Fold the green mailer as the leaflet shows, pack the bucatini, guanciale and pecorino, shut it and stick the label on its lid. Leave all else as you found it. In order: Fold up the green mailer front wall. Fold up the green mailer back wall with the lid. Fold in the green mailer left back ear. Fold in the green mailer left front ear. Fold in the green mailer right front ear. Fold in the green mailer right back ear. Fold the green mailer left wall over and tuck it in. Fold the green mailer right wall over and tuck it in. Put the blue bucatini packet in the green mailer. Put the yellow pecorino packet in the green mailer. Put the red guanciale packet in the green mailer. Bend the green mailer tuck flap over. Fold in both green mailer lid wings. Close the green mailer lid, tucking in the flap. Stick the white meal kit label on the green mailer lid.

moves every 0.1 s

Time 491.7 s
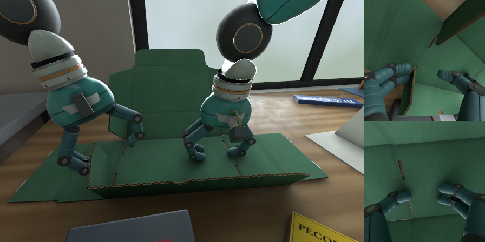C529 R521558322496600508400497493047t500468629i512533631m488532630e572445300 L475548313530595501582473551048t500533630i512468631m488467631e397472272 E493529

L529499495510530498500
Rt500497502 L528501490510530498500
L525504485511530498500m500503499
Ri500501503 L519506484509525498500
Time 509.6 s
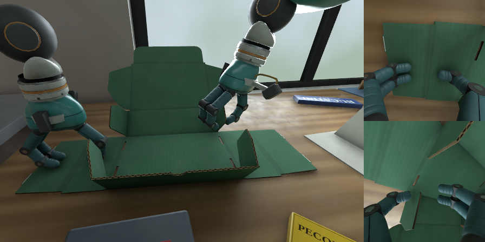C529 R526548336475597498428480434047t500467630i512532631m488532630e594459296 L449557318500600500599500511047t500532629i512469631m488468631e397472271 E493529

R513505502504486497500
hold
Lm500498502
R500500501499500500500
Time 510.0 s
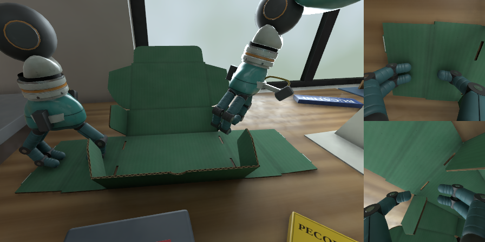C529 R530549337478597499436484424047t500467630i512532631m488532630e596459296 L449557318500600500599500511047t500532630i512468631m488468631e397472272 E493529

R500501501
hold
R499491500t500496506i500504507m500504507 L498504499t500506509i500492509m500492510
R500474501t500495507 L499497499t500510513i500491510m500492511
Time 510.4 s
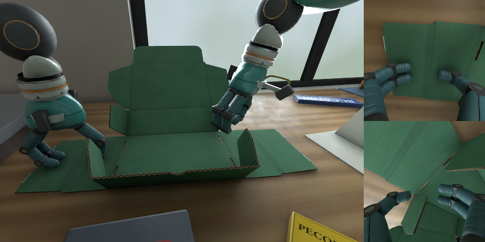C529 R530547336477597498437484424049t500467631i512533632m488532631e596458295 L449556318500600500599500511047t500532631i512468632m488468632e396471271 E493529

R499462501501499499500i500505507m500505507 L495491497500500495500t500511511i500490509m500490510
R497463501 L488488493501500487500t500511507i500493505m500491507
R490471502505492496500t500499501m500502502e492481500 L481487489502501479500t500507501i500501500m500494503
R481482503512480491500e479482506 L477487486503502473500t500500497i500503498m500501499
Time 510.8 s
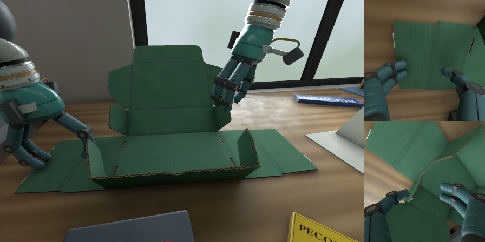C529 R528532337480598501440489421058t500462637i512538639m488537638e596450294 L445551316517598502598483510069t500544642i512458641m488457643e386469262 E493529

R474492504517472488500e471485509 L475490485503502471500m500504496
R472498505518470487500 L476494486502501471500t500495496i500502499m500505496
R471497506519469487500t500499500 L482493492503501478500
R473501505519469486500 L491498496502501490500i500501500
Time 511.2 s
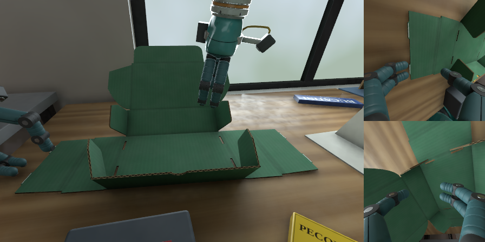C529 R517529340494597522482521404059t500462637i512538639m488538639e584444298 L436546310554584505584445507061t500540638i512461639m488462639e374472244 E493529

R479509504515476489500t500499501
R488524503508487494500
R495537501503495498500e487518505 L501501499499500500500
R499544501e490523505
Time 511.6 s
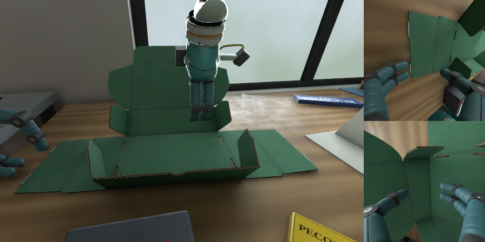C529 R510538342498594535508535407060t500461638i512538639m488538639e575448300 L435546310556583505582444506060t500539638i512462639m488462639e373473243 E493529

R500535500 L500501500
R500519499
hold
hold
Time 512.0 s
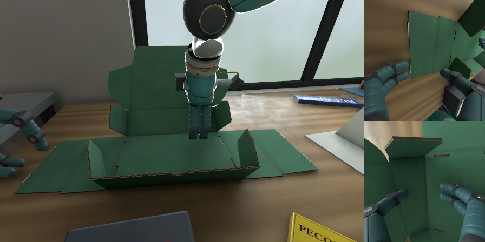C529 R510547342498593536508536407060t500461638i512538639m488538639e573454301 L435546310556583505582444506060t500539638i512462639m488462639e373473243 E493529

hold
hold
hold
R501500499
L500501500
